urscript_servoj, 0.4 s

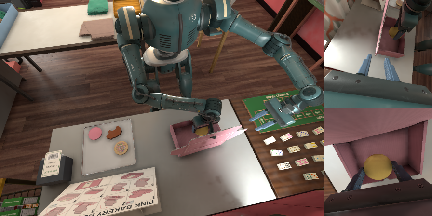R joints 64 2 -65 70 57 -102 57, 500 24 116, 0 0 -100, 3 -100 0, 74. L joints 77 44 -70 64 115 -82 -72, 577 221 220, 2 -65 -76, -100 -2 -1, 35. Torso joints 368. Base. Camera 729 -234 831, -48 12 -87, 26 97 -1
servoj([1.1160, 0.0303, -1.1270, 1.2239, 0.9866, -1.7756, 1.0012]) # right
rq_move(84) # right
servoj([1.3416, 0.7640, -1.2241, 1.1188, 2.0016, -1.4247, -1.2565]) # left
rq_move(174) # left
set_torso([0.368])
set_base([0.000, 0.000, 0.0000])

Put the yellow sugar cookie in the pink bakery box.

servoj([1.1340, -0.0700, -1.1362, 1.1170, 0.9652, -1.7489, 1.0042]) # right
rq_move(89) # right
set_base([0.000, 0.000, -0.0001])
